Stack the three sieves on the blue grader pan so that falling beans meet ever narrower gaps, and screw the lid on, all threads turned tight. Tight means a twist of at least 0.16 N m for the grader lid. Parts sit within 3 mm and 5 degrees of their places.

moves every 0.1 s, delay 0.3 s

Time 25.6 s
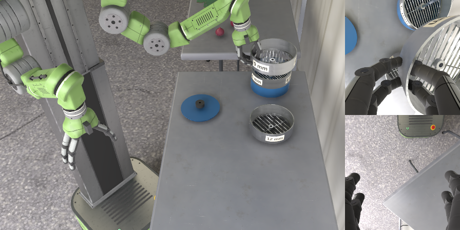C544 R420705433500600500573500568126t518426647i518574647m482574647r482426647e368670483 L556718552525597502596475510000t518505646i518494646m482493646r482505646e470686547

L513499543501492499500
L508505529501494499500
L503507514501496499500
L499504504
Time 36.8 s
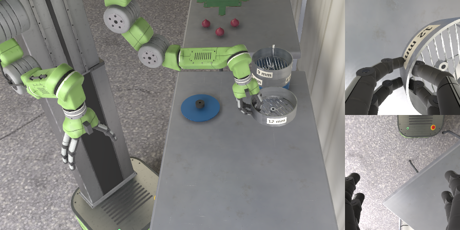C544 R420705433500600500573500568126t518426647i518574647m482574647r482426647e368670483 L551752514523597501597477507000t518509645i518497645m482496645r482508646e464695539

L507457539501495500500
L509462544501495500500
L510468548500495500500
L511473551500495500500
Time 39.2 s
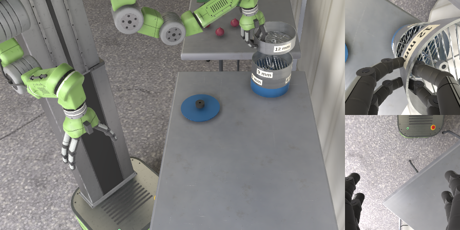C544 R420705433500600500573500568126t518426647i518574647m482574647r482426647e368670483 L563723577518598506593481531000t518508645i518497645m482496645r482508646e480684555

L499507500
L498506500
L498502500
hold
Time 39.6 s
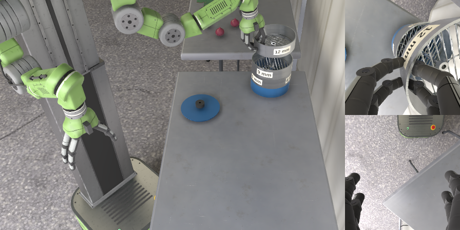C544 R420705433500600500573500568126t518426647i518574647m482574647r482426647e368670483 L563726577518598506593481531000t518508645i518497645m482496645r482507646e480685555

L498499500
hold
hold
hold
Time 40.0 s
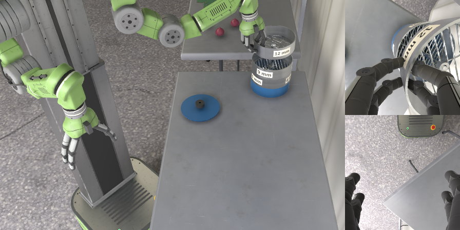C544 R420705433500600500573500568126t518426647i518574647m482574647r482426647e368670483 L563728577518598507593480531000t518508645i518497645m482496645r482507646e479686555

L499503500500500500500
L499508500500500502500
L499515500499500503500
L500518501499500504500
L500517501499500503500
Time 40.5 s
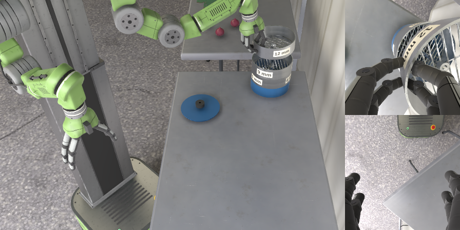C544 R420705433500600500573500568126t518426647i518574647m482574647r482426647e368670483 L563729577518598506593481531000t518508645i518497645m482496645r482507646e480686555

L499511500500500502500
L498506500500500500500
L498506500
L498507500501500497500
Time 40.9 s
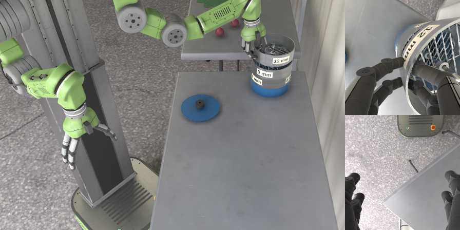C544 R420705433500600500573500568126t518426647i518574647m482574647r482426647e368670483 L563737577512599505594487531000t518508645i518497645m482496645r482507646e482686556

L498506500501500495500
L498503500501500496500
hold
hold
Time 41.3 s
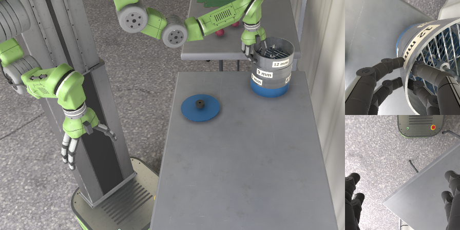C544 R420705433500600500573500568126t518426647i518574647m482574647r482426647e368670483 L563740577512599505594487531000t518508645i518497645m482496645r482507646e481687555

L499500500500500500500t500474484i499535475m499532478r499463474
Lt500491495i500513493m500512494r500486493
Lt500501500i500500501m500500501r500500501
L499498500t500501500i500499500m500499500r500501500
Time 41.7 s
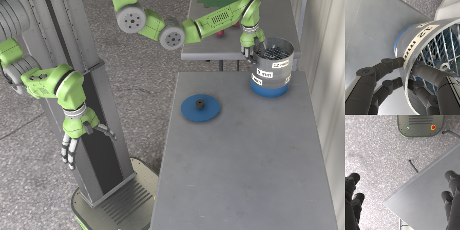C544 R420705433500600500573500568126t518426647i518574647m482574647r482426647e368670483 L563742577515599506594484530000t518508645i518497645m482495645r482507646e480688555

L499494500t500501500i500498500m500499500r500501500
L499487500t500501499i500498499m500498499r500501499
L499473500t500505499i500493499m500493499r500506499
L496463497500499500500t500513501i500483500m500484500r500513500
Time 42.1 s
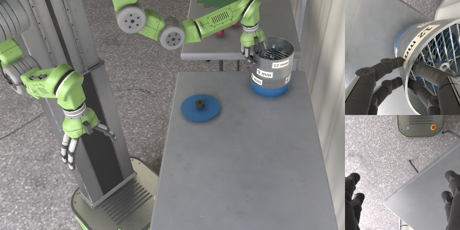C544 R420705433500600500573500568126t518426647i518574647m482574647r482426647e368670483 L563741577515599506594484531000t518511646i518495646m482494646r482510647e480688555

L485469484499497501500t500517501i500479501m500480501r500517500
L474483469499496502500t500513501r500514500
L468496460499495502500i500491501
L466505458499494503500r500504500
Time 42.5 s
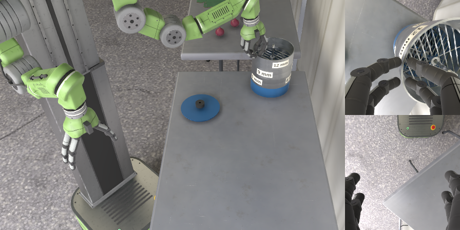C544 R420705433500600500573500568126t518426647i518574647m482574647r482426647e368670483 L563729576515599506593484532019t518519646i518484645m482483645r482518646e479686554

L465510458499494503500
L466511458499494503500
L466513458498494503500i500499500
L467514459498494502500
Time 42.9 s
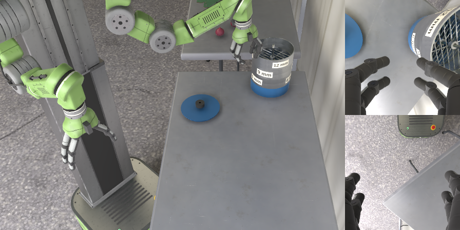C544 R420705433500600500573500568126t518426647i518574647m482574647r482426647e368670483 L551728561512599506591486538041t518529646i518472646m482472646r482528646e470688549

L467515459498494502500
L467515459498494502500
L467516460498495503500
L467517460498495503500
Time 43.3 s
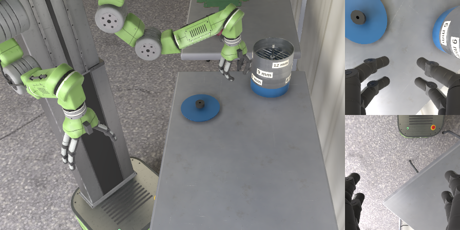C544 R420705433500600500573500568126t518426647i518574647m482574647r482426647e368670483 L536734540509599505587490547042t518529646i518471646m482471646r482529646e456693544

L467517460498494502500
L468518460498494502500
L468519461498494502500
L469520461498494502500
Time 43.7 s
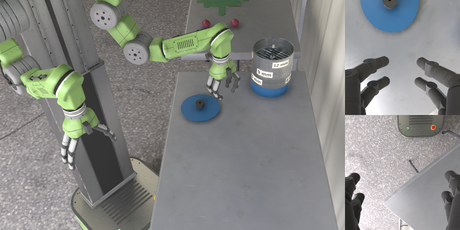C544 R420705433500600500573500568126t518426647i518574647m482574647r482426647e368670483 L525740524506600504584493554042t518529646i518471646m482471646r482529646e450695544

L469522462498495502500
L470524463497495502500
L474526468497495502500
L479526474498495502500
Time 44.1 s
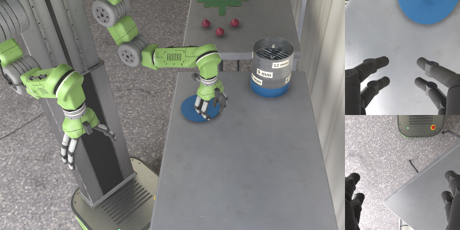C544 R420705433500600500573500568126t518426647i518574647m482574647r482426647e368670483 L510750504503600503578496562042t518529646i518471646m482471646r482529646e445698545

L487521484498496501500
L494515492
hold
L499502500
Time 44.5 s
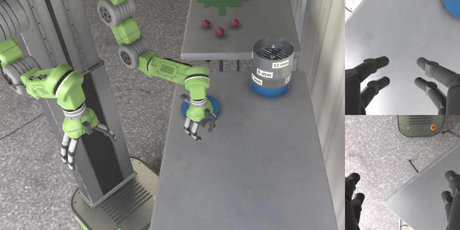C544 R420705433500600500573500568126t518426647i518574647m482574647r482426647e368670483 L501759492501600502574498567042t518529646i518471646m482471646r482529646e446700545

hold
hold
hold
hold
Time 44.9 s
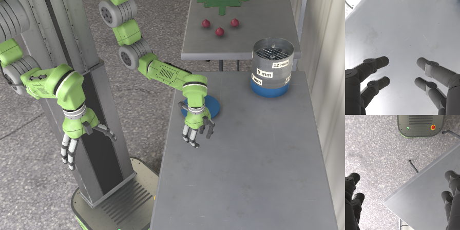C544 R420705433500600500573500568126t518426647i518574647m482574647r482426647e368670483 L500763490501600500573499568042t518529646i518471646m482471646r482529646e446701545

L500500501
hold
L500500501
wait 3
B495505500
B487513500
B478523500
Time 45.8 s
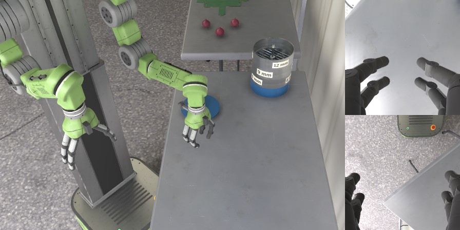C544 R420705433500600500573500568126t518426647i518574647m482574647r482426647e368670483 L500764490501600500573500568042t518529646i518471646m482471646r482529646e446701545

B470532500
B462539500
B458543500
B456545500
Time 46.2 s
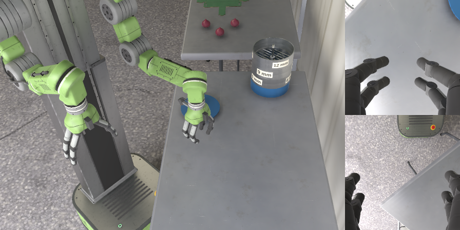C544 R420706441500600501573499568126t518426647i518574647m482574647r482426647e368670490 L500764498501600501573499568042t518529646i518471646m482471646r482529646e446701552

B457544500
B458542500
B462539500
B469533500
